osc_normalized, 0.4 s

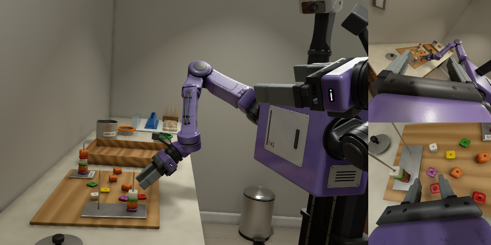R 514 -197 76, 74 3 -67, 5 -100 1, 45. L 401 357 460, 33 -94 -9, -88 -35 33, 94. Base. Camera 711 815 481, -30 -94 -19, -95 29 8

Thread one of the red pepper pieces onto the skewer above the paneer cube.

[0.002, -0.015, -0.003, 0.004, -0.003, 0.010, 0.05, 0.000, 0.000, 0.000, 0.000, 0.000, 0.000, -1.00, 0.000, 0.000, 0.000]
